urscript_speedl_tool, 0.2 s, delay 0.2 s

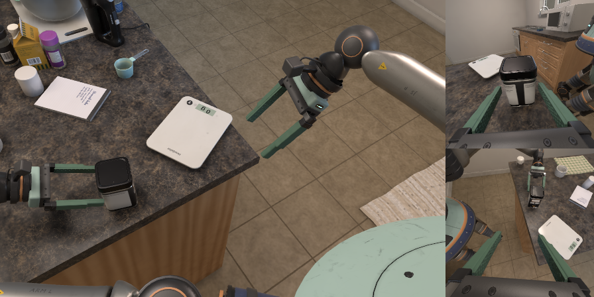R 109 542 433, -57 81 -16, -27 0 96, 80. L -243 746 423, 89 36 27, 29 0 -96, 80. Camera 822, 5 81 59, 100 -7 0

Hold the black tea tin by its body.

speedl(in_tool([0.000, 0.000, 0.000, 0.00, 0.00, 0.00]), a=5) # right
rq_move(0) # right
speedl(in_tool([-0.005, -0.003, 0.105, 0.00, 0.00, 0.00]), a=5) # left
rq_move(0) # left
